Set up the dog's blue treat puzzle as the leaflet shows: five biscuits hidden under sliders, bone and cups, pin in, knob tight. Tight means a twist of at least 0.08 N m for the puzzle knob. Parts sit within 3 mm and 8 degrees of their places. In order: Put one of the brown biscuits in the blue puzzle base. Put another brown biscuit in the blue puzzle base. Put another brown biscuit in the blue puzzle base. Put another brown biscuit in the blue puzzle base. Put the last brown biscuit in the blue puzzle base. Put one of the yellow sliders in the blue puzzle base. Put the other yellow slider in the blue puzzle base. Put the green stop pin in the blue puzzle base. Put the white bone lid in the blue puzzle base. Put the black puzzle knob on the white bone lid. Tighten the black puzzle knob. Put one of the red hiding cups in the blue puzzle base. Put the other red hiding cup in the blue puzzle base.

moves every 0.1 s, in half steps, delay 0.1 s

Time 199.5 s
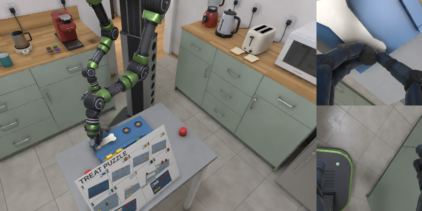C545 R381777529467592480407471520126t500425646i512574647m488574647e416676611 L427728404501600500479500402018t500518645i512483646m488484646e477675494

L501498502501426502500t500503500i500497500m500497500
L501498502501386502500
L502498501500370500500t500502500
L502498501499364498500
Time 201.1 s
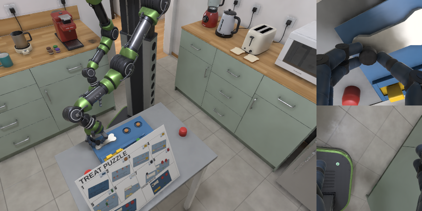C545 R381777529467592480407471520126t500425646i512574647m488574647e416676611 L428728404500600500599500512018t500518645i512483646m488483646e459653471

Lt500489496
L501496502500522500500
L501496502500564500500
L500496500498604501500
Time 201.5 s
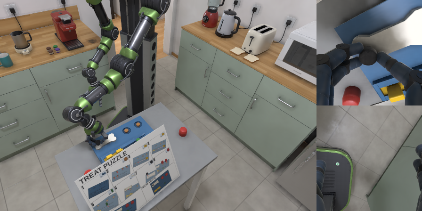C545 R381777529467592480407471520126t500425646i512574647m488574647e416676611 L428728404500600500600500509018t500518644i512483646m488484646e459653472

L500496500498626501500
L500496500498634501500t500487495i500511496m500509497
L500496500498634501500t500485494i500513495m500511496
L501496502498636499500t500483493i500514495m500512496
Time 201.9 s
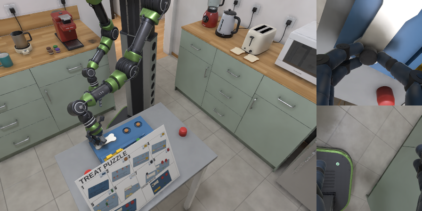C545 R381777530467592480407471520126t500425646i512574647m488574647e416676611 L428728404499600501585501447018t500518644i512483646m488484646e464664482

L501496502498636499500
L501496502498636501500
L501496502498634501500
L501496502496614501500t500491497i500507498m500506498
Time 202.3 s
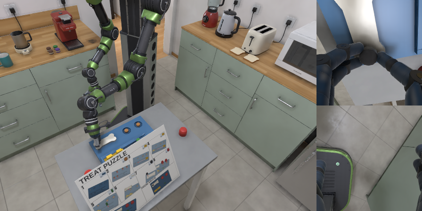C545 R381777529467592480407471520126t500425646i512574647m488574647e416676611 L427728404500600501522501402017t500518644i512484646m488484646e473672492

L500496500496578501500t500499500i500500499m500501500
L501498502499518502500t500502500i500499500m500499500
L501498502501452502500t500503500i500498500m500498500
L502500501501402502500i500498500m500498500
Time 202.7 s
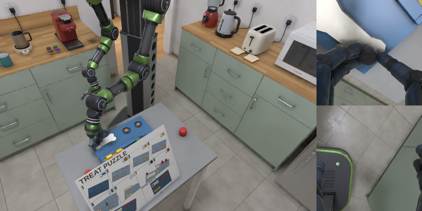C545 R381777530467592480407471521126t500425646i512574647m488574647e416676611 L427728404500600500475500403021t500520645i512482646m488482646e477675494

L502500501500376500500
L502498501499366498500t500501500
L502496501499364498500
L502496501499364498500
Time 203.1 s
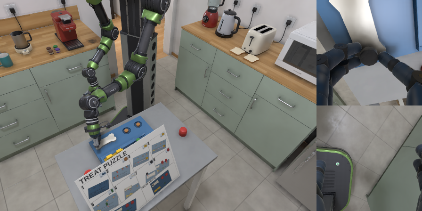C545 R381777529467592480407471520126t500425646i512574647m488574647e416676610 L427728404499600501534501406024t500522645i512480646m488481646e472672491

L502498501499364498500i500498500m500498500
L502498501499364498500t500501500m500497500
L503496503501364498500
L503496503501384498500t500496500i500505500m500504500
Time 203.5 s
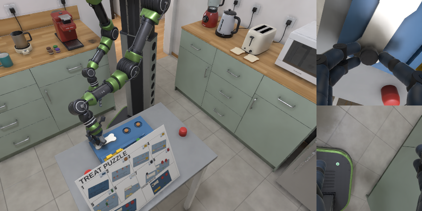C545 R381777529467592480407471520126t500425646i512574647m488574647e416676611 L427728404499600499594501467027t500523645i512478646m488479646e461660478

L505496503501422498500t500496500i500505500m500504500
L503496503502458499500m500504500
Lt500499500i500501500m500501500
Lt500494498i500505498m500504499
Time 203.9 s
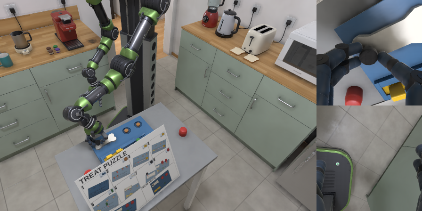C545 R381777529467592480407471520126t500425646i512574647m488574647e416676611 L428728404500600499599500510021t500520645i512482647m488482646e459653472

Lt500488495i500510496m500509496
L501498502500500500500
Lt500488496i500510497m500510497
L501496502500508500500
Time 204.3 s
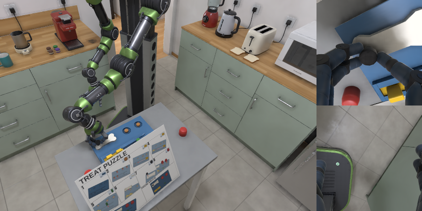C545 R381777529467592480407471520126t500425646i512574647m488574647e416676611 L428728404500600500599500513018t500518644i512483646m488483646e459653471

L501496502500544500500
L501498502500586500500m500509497
L501498502498618501500
L501498502498630501500t500487495
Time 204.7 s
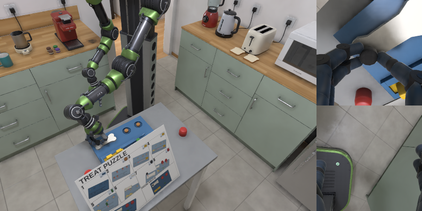C545 R381777529467592480407471520126t500425646i512574647m488574647e416676611 L428728404499600501599501483018t500519645i512484646m488484646e460656475

L500498500498634499500t500485494i500511496m500510496
L500498500498636499500t500483493i500513495m500511495
L500498500498636499500t500483493m500512495
L501498502498636501500
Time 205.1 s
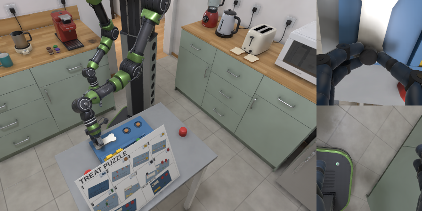C545 R381777529467592480407471520126t500425646i512574647m488574647e416676611 L427728404500600501558501419017t500518644i512484646m488484646e467668486

L501498502498636501500
L501496502497630503500t500487495i500510496m500509497
L500496500497596503500t500496499i500503499m500503499
Lt500501500i500499500m500499500
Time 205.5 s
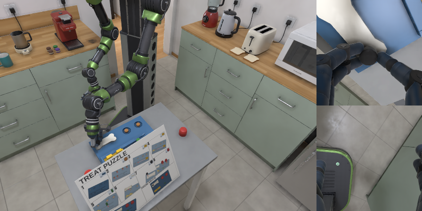C545 R381777529467592480407471520126t500425646i512574647m488574647e416676610 L427728404501600501485501401017t500518644i512484646m488484646e475674493

L501498502498484501500t500502500i500498500m500498500
L501498502500426500500t500503500i500498500m500498500
L501500502500386500500
L502498501500368500500
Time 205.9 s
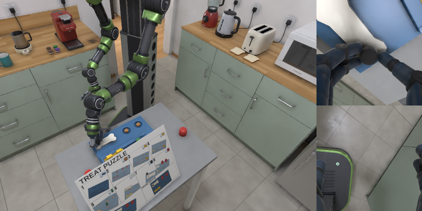C545 R381777530467592480407471521126t500425646i512574647m488574647e416676611 L427728404500600501496501400023t500521645i512481646m488482646e476674494

L502498499498364501500
L502496499498364499500
L502498501499364498500i500498500m500498500
L502496501499364498500
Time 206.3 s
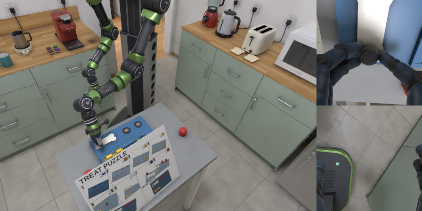C545 R381777529467592480407471520126t500425646i512574647m488574647e416676610 L427728404499600500568501426024t500522645i512480646m488481646e469669488

L503496503501364498500t500501500i500498500m500498500
L503496503501372498500t500498501i500504500m500503500
L505496503501404498500t500497501
L505496503502440499500i500505500m500504500
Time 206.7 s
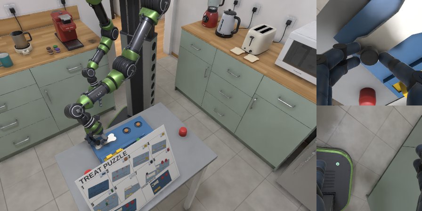C545 R381777529467592480407471520126t500425646i512574647m488574647e416676611 L427728404499600500600500494024t500522645i512480647m488480646e460658476

Li500503500m500503500
L501496502500490500500t500494498i500505499m500504499
L501498502t500487494i500510496m500509496
Lt500482492i500514494m500514495
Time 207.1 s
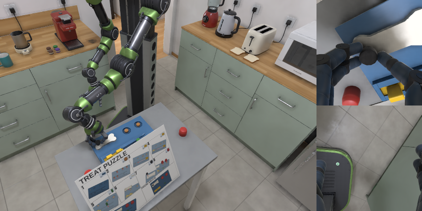C545 R381777530467592480407471520126t500425646i512574647m488574647e416676611 L428728404500600500599500512019t500519645i512483647m488483646e459653472

Lm500513495
Lt500483493i500514494m500514495
L501496502500524500500i500514495
L500498500500564500500
L500498500500604500500
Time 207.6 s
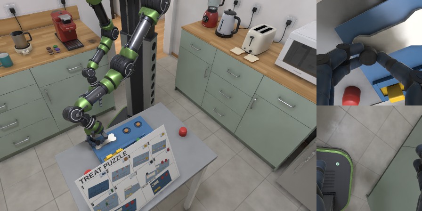C545 R381777529467592480407471520126t500425646i512574647m488574647e416676611 L428728404500600500600500506017t500518645i512484646m488484646e459655474

L500496500500626500500
L500496500498634501500
L500496500498636501500
L501496502498636501500
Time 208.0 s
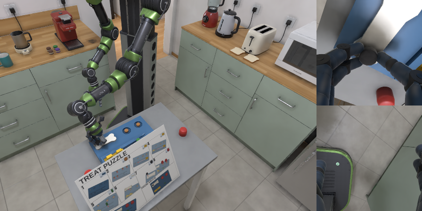C545 R381777529467592480407471520126t500425646i512574647m488574647e416676611 L428728404499600501585501448017t500518645i512484646m488484646e464664482

L501496502498636501500
L501496502496636501500
L499498502496636501500
L499496502496614501500t500491497i500507498m500506498
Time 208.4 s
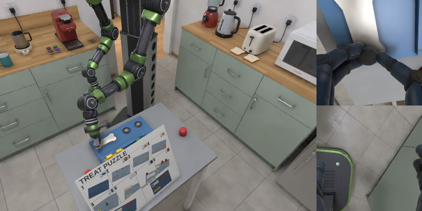C545 R381777529467592480407471520126t500425646i512574647m488574647e416676611 L427728404500600501513501401017t500518645i512484646m488484646e475673493

L500496500496578501500t500499500i500501500m500501500
L500498500499518502500t500501500i500499500m500498500
L501498502501452502500t500503500i500498500m500498500
L501500502501402502500i500498499m500498499
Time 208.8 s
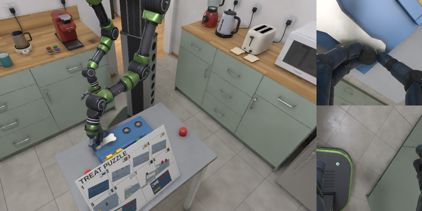C545 R381777530467592480407471521126t500425646i512574647m488574647e416676611 L427728404500600500475500403021t500520645i512482647m488482646e477674494

L501498502500376500500t500502500
L502498499498366499500i500498500
L502496501498364499500m500499500
L502498501499364498500i500498500
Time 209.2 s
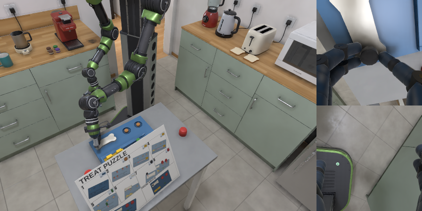C545 R381777529467592480407471520126t500425646i512574647m488574647e416676610 L427728404499600501534501406024t500522645i512480646m488481645e472672491

L502498501499364498500i500498500m500498501
L502498501501364498500t500501500
L503496503501364498500m500498501
L505496503501386498500t500496500i500504500m500504500
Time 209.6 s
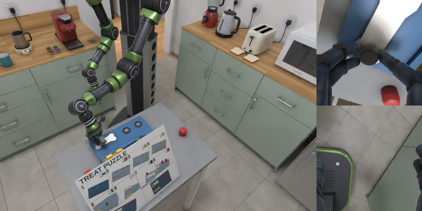C545 R381777529467592480407471520126t500425646i512574647m488574647e416676611 L427728404499600500591501458026t500522645i512478646m488479646e463662481

L505494503501422498500m500504500
L505496503502458499500i500504500m500505500
Lt500501500i500499500m500499500
Lt500493497i500505498m500504498
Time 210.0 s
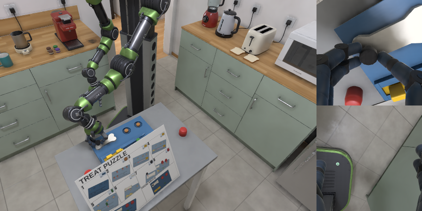C545 R381777529467592480407471520126t500425646i512574647m488574647e416676611 L428728404500600500599500511021t500520645i512481647m488482647e459653471

Lt500486494i500510496m500510496
L501498502t500485494i500512496m500512496
Lt500490496i500508497m500509497
L501496502498508501500t500489496i500509497m500509497
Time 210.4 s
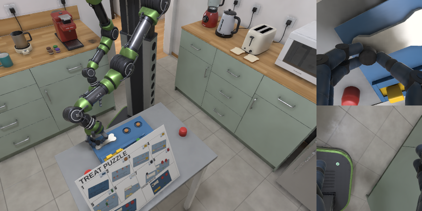C545 R381777529467592480407471520126t500425646i512574647m488574647e416676611 L428728404500600500599500513018t500518644i512483646m488483646e459653471

L500498500498544501500
L500498500498586501500m500510497
L500498500500618500500t500487496i500510497
L498498501499630498500t500485494i500512496m500512496
